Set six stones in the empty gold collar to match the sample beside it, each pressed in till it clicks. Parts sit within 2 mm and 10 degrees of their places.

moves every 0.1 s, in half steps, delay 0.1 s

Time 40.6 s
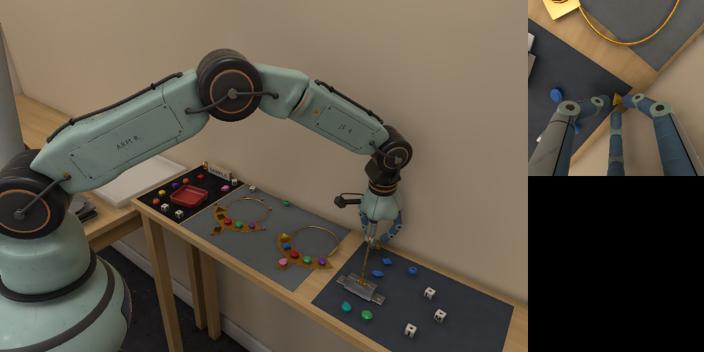C530 R568640422508599509554488583021t500481647i516509647m484509647e486541401

R499516496498500501500t500504499i495497498m505497498
R494506492495500504500t500501500i499500500m501500500
R491500492495500504500t500504499i495497498m505497498
R491500492495500504500t500500501i501500501m499501501
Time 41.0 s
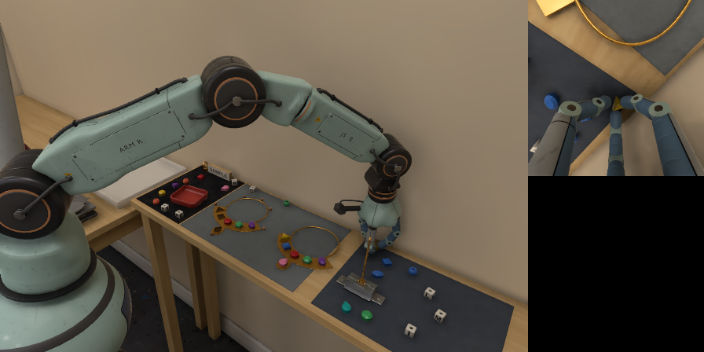C530 R568644422506599508554490584015t500484646i513508646m487508646e488543402

R492500489495500504500
R493500490495500504500t500499500m498501501
R493500490494500505500
R493500490494500505500
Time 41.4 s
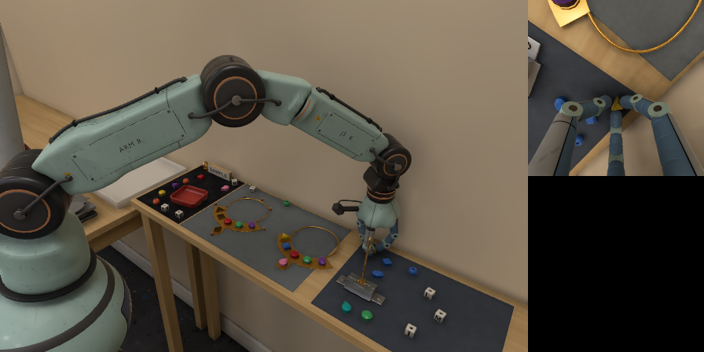C530 R566644420504600504554494584016t500484647i514508646m486508646e487543402

R493500490496500505500
R493502490495500504500
R495508494
R497512500
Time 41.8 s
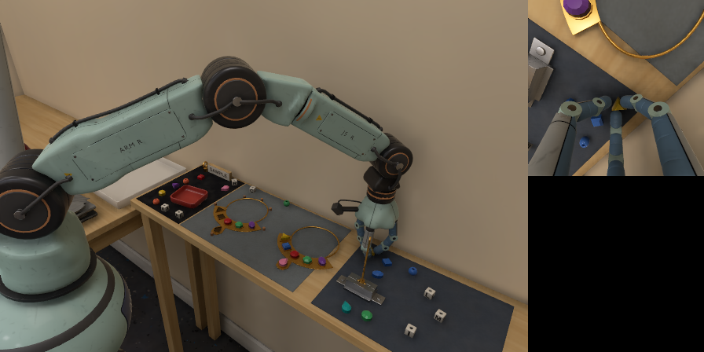C530 R564644417500600501554499584016t500484646i514508647m486508647e488544402

R500510500
Rt500504500i496498500m504498500
hold
Rt500504500m504498500
